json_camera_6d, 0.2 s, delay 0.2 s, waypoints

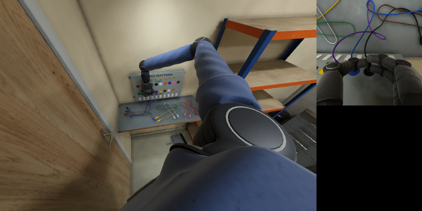R -108 -114 1137, 1 53 85, -99 10 -5, 0, tips 0 -14 161, 15 3 157, -15 13 161. Base. Head -44 46. Camera 910, 0 -69 -73
{"arm": {"position": [-0.108, -0.114, 1.137], "rotation": [0.106, 0.843, -0.528, -0.994, 0.095, -0.047], "gripper": 0.000, "thumb": [0.000, -0.014, 0.161], "index": [0.015, 0.003, 0.157], "middle": [-0.015, 0.013, 0.161]}, "base": [0.000, 0.000, 0.000], "head": [-0.772, 0.809]}

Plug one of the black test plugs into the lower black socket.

{"arm": {"position": [-0.110, -0.119, 1.141], "rotation": [0.106, 0.840, -0.532, -0.994, 0.094, -0.049], "gripper": 0.000, "thumb": [0.000, 0.008, 0.144], "index": [0.015, -0.007, 0.150], "middle": [-0.015, -0.007, 0.150]}, "base": [0.000, 0.000, 0.001], "head": [-0.772, 0.808]}
